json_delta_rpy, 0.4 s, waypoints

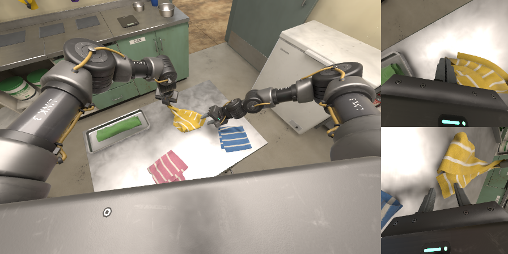R 523 -142 884, 28 56 -78, 35 70 62, 45. L 637 69 929, 29 10 -95, -23 -96 -17, 2. Base. Head -7 60. Camera 116 2 1536, 49 -7 -87, -12 -99 1

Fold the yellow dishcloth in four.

{"right": {"position": {"x": 1.3, "y": 1.5, "z": -10.6}, "rotation": {"roll": 1.4, "pitch": -0.7, "yaw": 2.0}}, "left": {"position": {"x": 0.0, "y": -0.1, "z": -0.1}, "rotation": {"roll": 0.1, "pitch": 0.0, "yaw": 0.0}, "grip": 0.01}}
